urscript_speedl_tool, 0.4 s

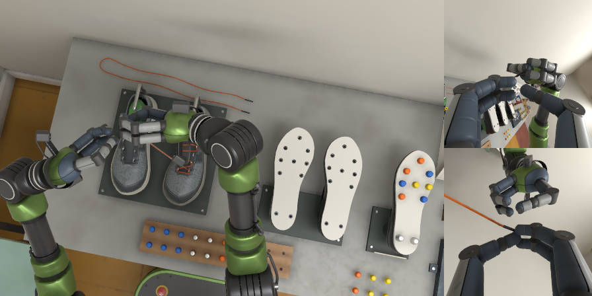R -207 933 176, -100 3 6, -6 -80 -59, 0, tips 0 -4 130, 12 4 132, -12 3 131. L -222 959 152, 85 -1 52, 29 -82 -49, 5, tips 0 12 130, 12 -11 131, -12 -10 131. Base. Camera 1452, -1 99 13, 100 1 0

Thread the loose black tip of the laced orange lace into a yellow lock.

speedl(in_tool([-0.001, -0.001, 0.000, 0.00, 0.00, 0.00]), a=5) # right
rq_move(255) # right
set_thumb([0.000, 0.000, 0.000]) # right
set_index([0.000, 0.000, 0.000]) # right
set_middle([0.000, 0.000, 0.000]) # right
speedl(in_tool([0.001, -0.007, 0.056, -0.36, -0.13, 0.25]), a=5) # left
rq_move(244) # left
set_thumb([0.000, 0.000, 0.000]) # left
set_index([0.000, 0.000, 0.000]) # left
set_middle([0.000, 0.000, 0.000]) # left
set_base([0.000, 0.000, 0.000])
